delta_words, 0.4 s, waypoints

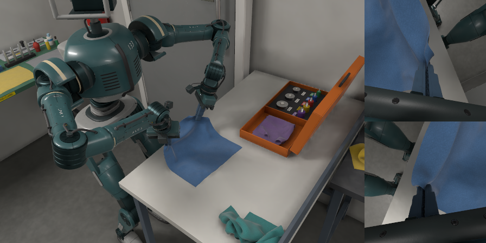R -125 784 872, 3 93 37, 100 -1 -8, 2. L -6 784 1012, -35 93 -9, -23 0 97, 3. Base. Camera 879, -6 62 78, 100 9 0

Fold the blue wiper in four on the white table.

R left 25 down 22 away 23 tipnear 5 ccw 5 tipleft 1 close 2 L left 26 down 22 away 21 tipaway 1 cw 5 tipright 5 open 2 B500500500
